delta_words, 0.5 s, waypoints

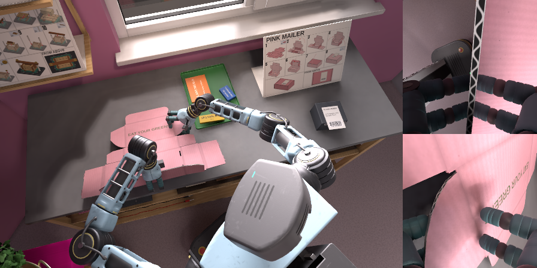R -143 1133 554, -68 71 -18, -73 -61 32, 20, tips 19 -17 109, 19 19 109, -19 18 109, -19 -21 109. L -178 999 264, 5 97 -23, -29 24 93, 0, tips 19 10 106, 19 -3 106, -19 -5 106, -19 8 107. Base. Camera 1956, -1 91 42, 100 1 0

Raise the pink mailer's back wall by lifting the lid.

R left 1 up 4 away 1 tipaway 1 tipleft 1 close 17t500510500i500491500m500491500r500499500 L right 1 tipaway 0t500492494i500511491m500513488r500484484
